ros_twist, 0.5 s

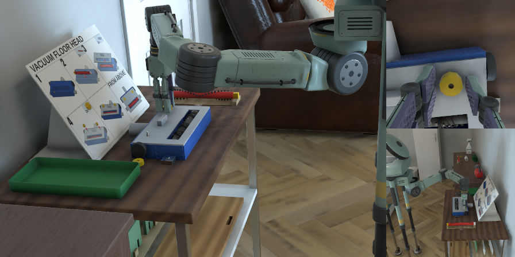R 704 -98 69, 0 0 -100, -13 -99 0, 36. Base. Camera 123 1524 696, 28 -88 -38, -96 -27 -8

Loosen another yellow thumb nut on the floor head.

twist: {linear: {x: -0.001, y: 0.000, z: 0.000}, angular: {x: 0.00, y: 0.00, z: -2.10}}
gripper: {position: 0.036}
cmd_vel: {linear: {x: 0.000, y: 0.000}, angular: {z: 0.000}}
